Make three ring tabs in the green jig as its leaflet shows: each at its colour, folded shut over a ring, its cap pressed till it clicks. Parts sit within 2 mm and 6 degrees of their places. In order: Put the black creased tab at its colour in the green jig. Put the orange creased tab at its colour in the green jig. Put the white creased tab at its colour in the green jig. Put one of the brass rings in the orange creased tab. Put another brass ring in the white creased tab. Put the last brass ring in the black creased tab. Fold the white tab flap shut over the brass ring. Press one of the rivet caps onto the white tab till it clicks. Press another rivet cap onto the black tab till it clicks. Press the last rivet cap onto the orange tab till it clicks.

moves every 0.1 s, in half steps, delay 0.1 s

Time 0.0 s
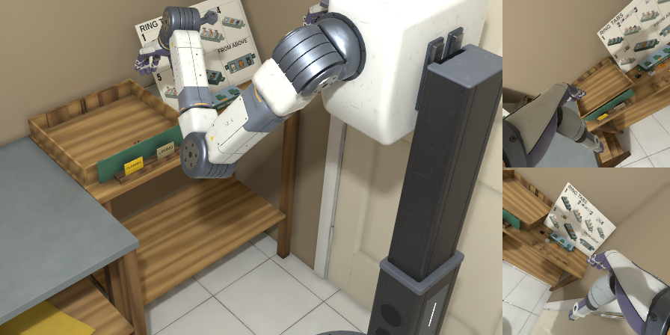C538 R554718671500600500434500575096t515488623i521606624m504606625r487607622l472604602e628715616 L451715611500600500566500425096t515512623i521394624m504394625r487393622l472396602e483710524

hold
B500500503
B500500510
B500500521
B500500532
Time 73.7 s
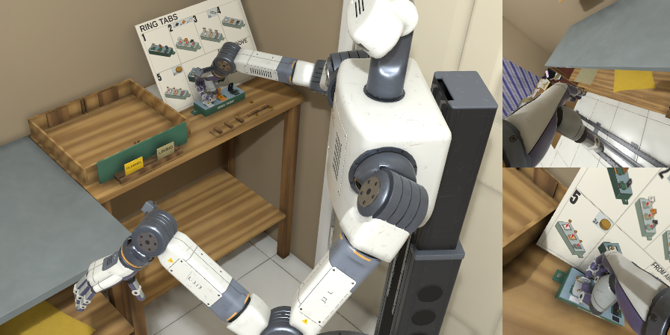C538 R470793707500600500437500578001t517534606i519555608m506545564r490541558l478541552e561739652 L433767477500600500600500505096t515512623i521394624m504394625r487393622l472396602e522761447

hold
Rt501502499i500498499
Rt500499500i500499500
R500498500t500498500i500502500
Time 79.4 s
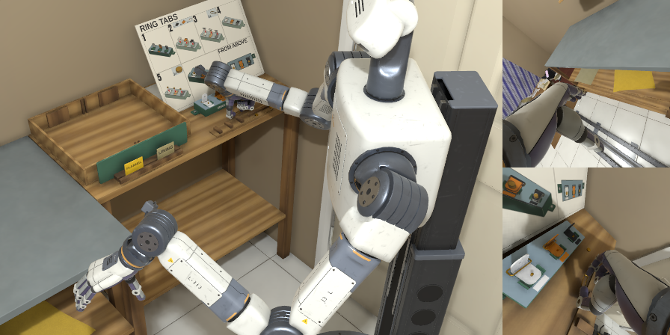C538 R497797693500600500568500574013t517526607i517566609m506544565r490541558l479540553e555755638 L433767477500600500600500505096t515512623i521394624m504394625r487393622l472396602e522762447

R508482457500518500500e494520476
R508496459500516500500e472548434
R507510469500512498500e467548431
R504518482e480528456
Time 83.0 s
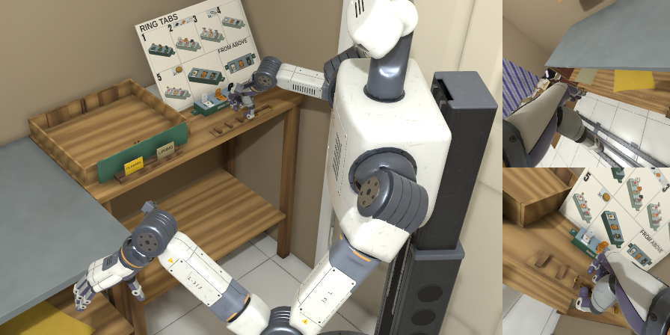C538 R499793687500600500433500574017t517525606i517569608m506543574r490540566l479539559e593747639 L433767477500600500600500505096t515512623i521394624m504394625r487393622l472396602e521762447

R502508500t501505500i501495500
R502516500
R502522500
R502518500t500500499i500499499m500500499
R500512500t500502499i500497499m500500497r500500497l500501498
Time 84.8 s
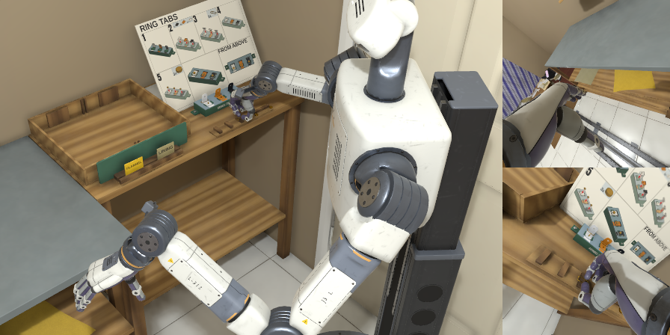C538 R499797687500600500433500575000t518534607i519556607m506543574r490540566l479539559e593748638 L433767477500600500600500505096t515512623i521394624m504394625r487393622l472396602e521762447

Rt501504498i501496499l501500497
Rm500500497r500500497
Rm500500497r500500497l501501498
Rt500504498m500500497l500500498
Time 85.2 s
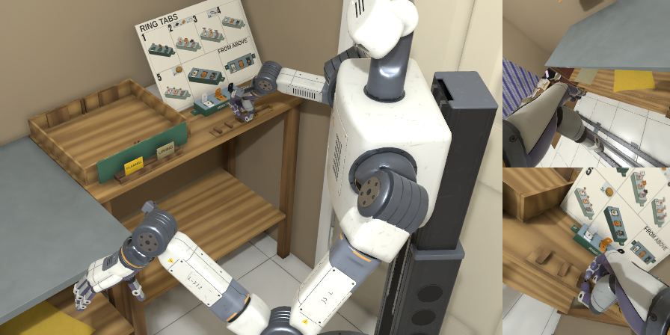C538 R499797687500600500433500575000t518534606i519555608m506544570r490540562l479540556e593748638 L433767477500600500600500505096t515512623i521394624m504394625r487393622l472396602e521762447

Ri500496498m500500497r500500497l500500498
Rm500500497r500500497l500500498
R500498500
R500488500m500500497r500501498l500501498
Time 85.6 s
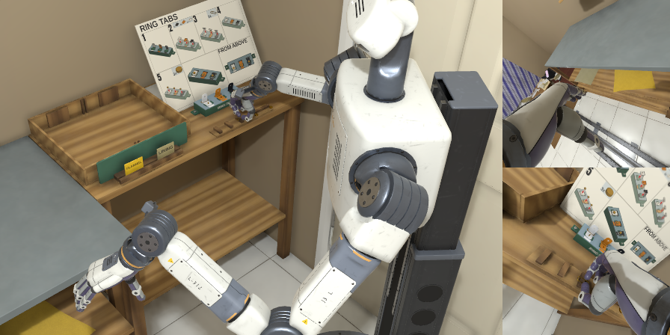C538 R499797687500600500433500575000t518534606i519555608m507544567r490540559l479540553e593748638 L433767477500600500600500505096t515512623i521394624m504394625r487393622l472396602e521762447

R500472502500502500500
R498448504
R497434514m500501499r499502499
R490436547500502500500
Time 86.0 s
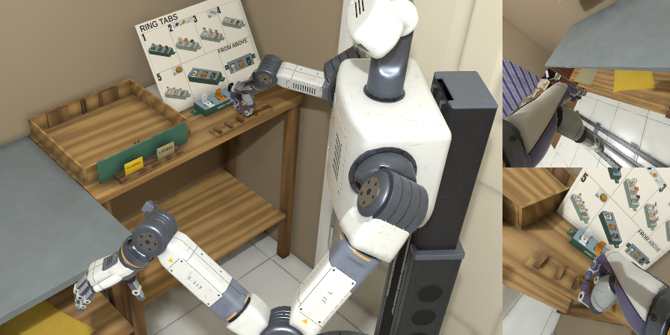C538 R499788688500600500434500575000t518534606i519555608m507544564r490541558l478541552e593746640 L433767477500600500600500505096t515512623i521394624m504394625r487393622l472396602e521762447

R482452582500504500500
R476472605500504500500
R474490609500504500500
R478500603e444466542
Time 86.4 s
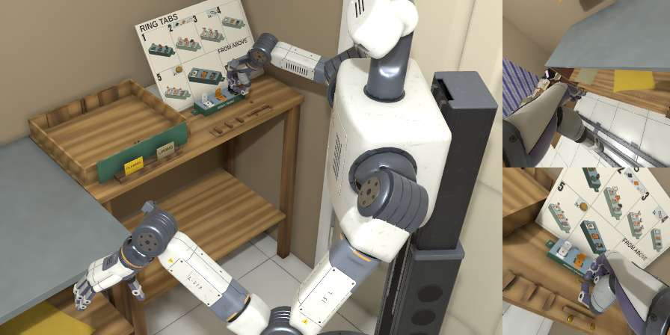C538 R495782707500600499436501577001t518534606i519555608m507545564r490542557l478541552e583740649 L433767477500600500600500505096t515512623i521394624m504394625r487393622l472396602e521762447

R480502588502502500500
R483504574502502500500
R487510555
R493516535
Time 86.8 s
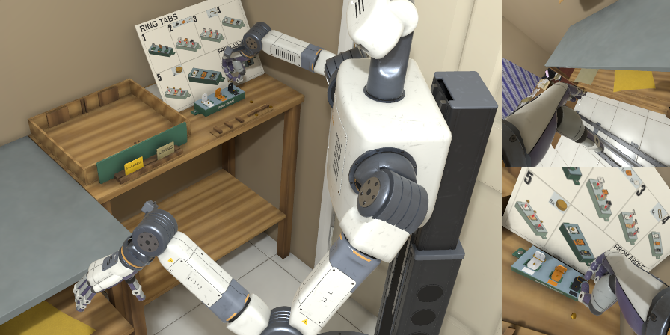C538 R491782722500600499437501578001t518534606i519555608m507545564r490542557l478541552e573734655 L433767477500600500600500505096t515512623i521394624m504394625r487393622l472396602e521762447

R498518516
R499512506
hold
R500502500
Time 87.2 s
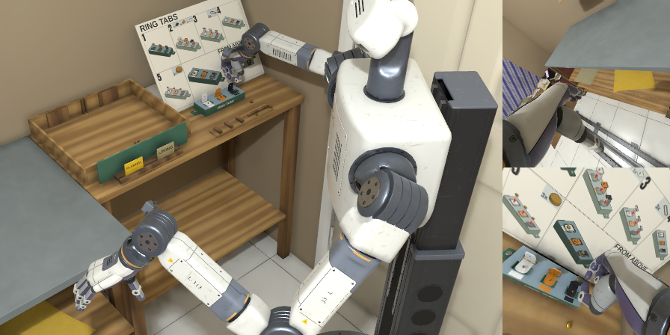C538 R491785724500600500437500578001t518534606i519555608m507545564r490542557l478541552e571734655 L433767477500600500600500505096t515512623i521394624m504394625r487393622l472396602e521762447

hold
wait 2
R502510498
R504520496500498500500
R502526498
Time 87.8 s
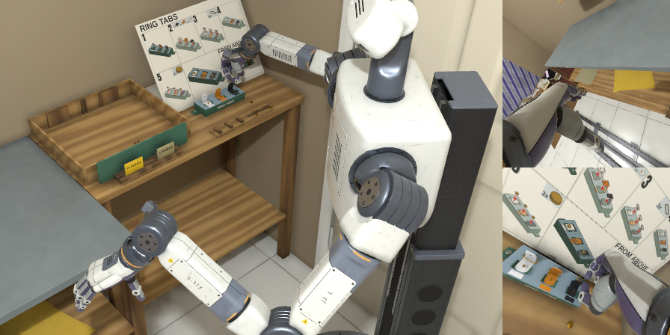C538 R491787724500600500437500578001t518534606i519555608m507545564r490542557l478541552e571735654 L433767477500600500600500505096t515512623i521394624m504394625r487393622l472396602e521762447

R498524502
R496524502
R496522502
hold
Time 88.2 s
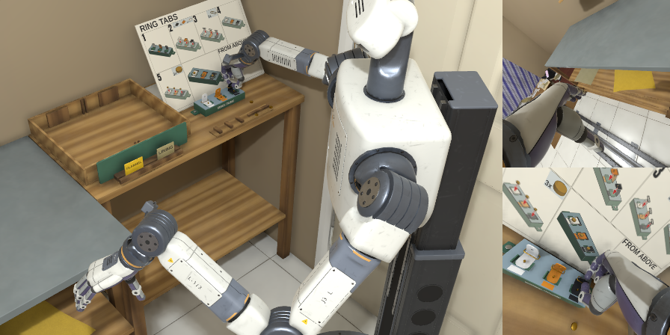C538 R490792724500600500436500577001t518534606i519555608m507545564r490542557l478541552e570736654 L433767477500600500600500505096t515512623i521394624m504394625r487393622l472396602e521762447

R498504502
hold
R500500500
hold
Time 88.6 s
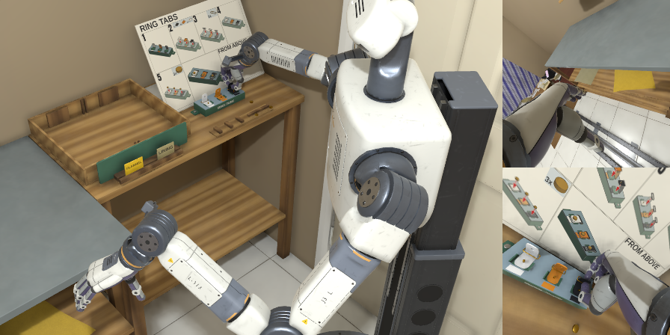C538 R490792725500600500436500577001t518534606i519555608m507545564r490542557l478541552e569737654 L433767477500600500600500505096t515512623i521394624m504394625r487393622l472396602e521762447

Rt500502499i500498499
Rt500499500i500499500
Rt500498500i500502500
Rt500495500i499505500
Rt500494500i499510500m500500502r500500502l500500502
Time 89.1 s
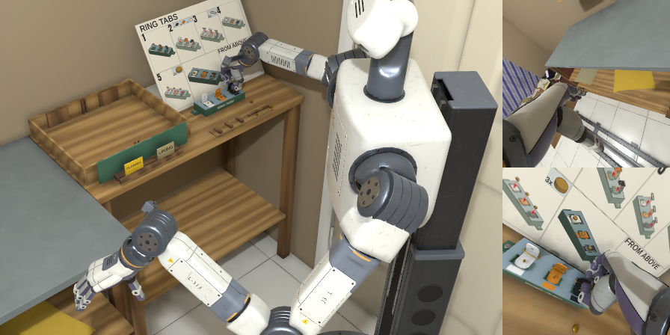C538 R490792725500600500436500577004t518532606i519557608m507545564r490542557l478541552e569737654 L433767477500600500600500505096t515512623i521394624m504394625r487393622l472396602e521762447

Rt500496500m500499506
Rt500499500m500499507r501497504l500498505
Rm500499507r500497504l500499503
R500490500r500498504l500500503
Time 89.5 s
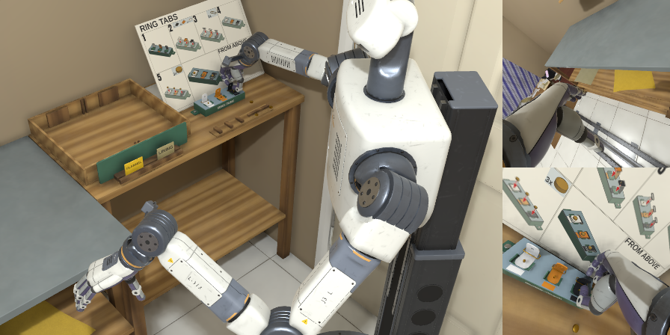C538 R490792725500600500436500577011t518528606i518565608m507543571r490540561l478539556e569737654 L433767477500600500600500505096t515512623i521394624m504394625r487393622l472396602e521762447

R500476500m500500503l501500502
R502470496500498500500r500500502
R505480485500494500500r500500502
R504496484500494500500l500500501
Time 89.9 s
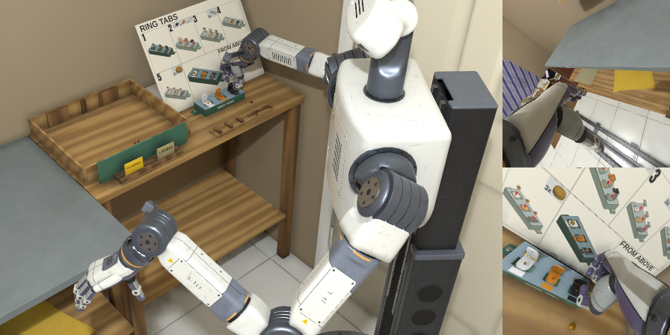C538 R491788723500600500435500576011t518529606i518565608m507543574r490539564l479539558e571736654 L433767477500600500600500505096t515512623i521394624m504394625r487393622l472396602e521762447

R503512490500496500500l500500501
R502516498r500501501l500500501
R502510498500498500500
R504504496
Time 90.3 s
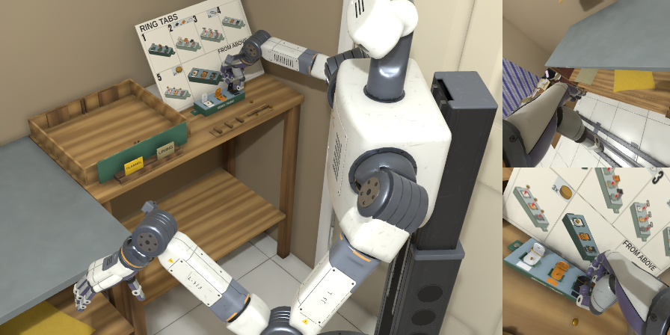C538 R491790722500600500434500575011t518529606i518565608m507543574r490540566l478539559e572737653 L433767477500600500600500505096t515512623i521394624m504394625r487393622l472396602e521762447

R507500493
R509500491
R511502487
R511506487
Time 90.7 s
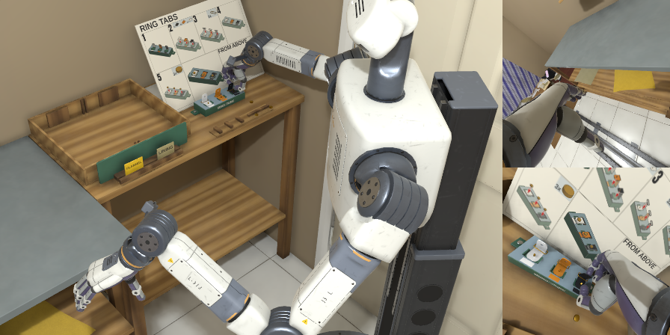C538 R493790720500600500433500575011t518529606i518565608m507543574r490540566l478539559e575738652 L433767477500600500600500505096t515512623i521394624m504394625r487393622l472396602e521762447

R511510487
R507510491
R504512496
R502510498
